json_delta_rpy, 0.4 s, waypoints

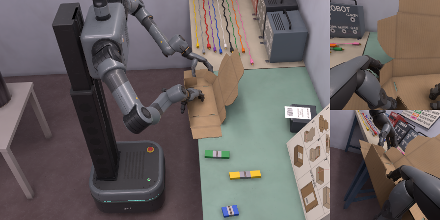R 415 -55 810, 2 14 -99, 65 75 12, 96, tips 18 -16 121, 29 103 125, 6 109 123, -18 102 121. L 483 120 847, 9 -64 -77, -98 -21 6, 74, tips 17 -8 125, 28 -97 125, 6 -99 126, -18 -103 121. Base. Camera 404 -1509 2181, -6 72 -69, 100 1 -7

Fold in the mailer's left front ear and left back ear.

{"right": {"position": {"x": 0.7, "y": -3.3, "z": -11.9}, "rotation": {"roll": -1.7, "pitch": 2.6, "yaw": -0.6}, "thumb": {"thumb_x": -0.3, "thumb_y": 0.9, "thumb_z": 0.2}, "index": {"index_x": -0.1, "index_y": 1.6, "index_z": -0.6}, "middle": {"middle_x": 0.0, "middle_y": -2.3, "middle_z": 1.8}, "ring": {"ring_x": 0.5, "ring_y": -0.6, "ring_z": -0.1}}, "left": {"position": {"x": -3.2, "y": -9.3, "z": -0.9}, "rotation": {"roll": 0.0, "pitch": -0.1, "yaw": 0.5}, "grip": 0.71, "thumb": {"thumb_x": -0.3, "thumb_y": 3.4, "thumb_z": -1.6}, "index": {"index_x": -0.5, "index_y": 8.2, "index_z": -0.2}, "middle": {"middle_x": 0.0, "middle_y": 9.4, "middle_z": -0.8}, "ring": {"ring_x": 1.0, "ring_y": 13.9, "ring_z": 0.0}}}
